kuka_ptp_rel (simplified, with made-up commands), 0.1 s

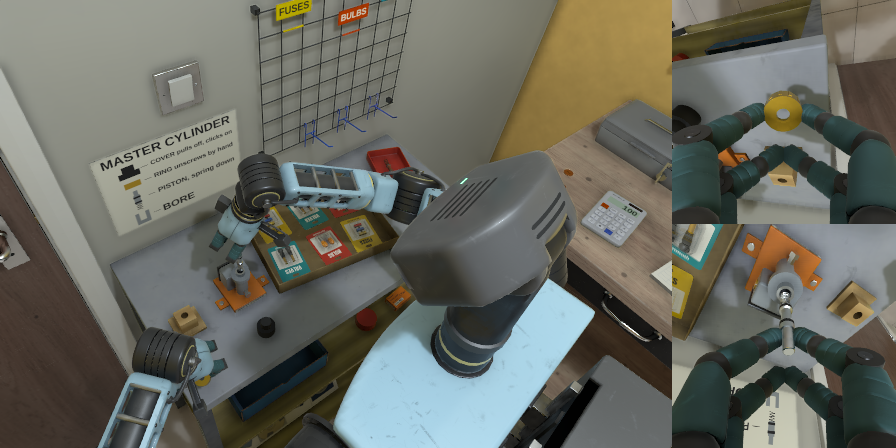R joints 62 18 -58 98 -130 99 131, 518 -16 157, 32 13 -94, -38 93 0, 3, tips 18 -7 130, 19 13 130, -19 6 130, -19 -5 130. L joints 29 57 -45 129 -123 80 128, 403 157 58, 22 -25 -94, 35 92 -16, 22, tips 18 18 131, 19 -20 131, -19 -6 126, -19 6 126. Torso joints 699. Base. Camera 6 301 933, 41 -50 -76, -71 -70 8

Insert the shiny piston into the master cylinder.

R: PTP_REL {A1 -0.26, A2 0.10, A3 -0.16, A4 0.00, A5 -0.19, A6 -0.31, A7 -0.02}
R: GRIP(0.0)
L: GRIP(7.5)
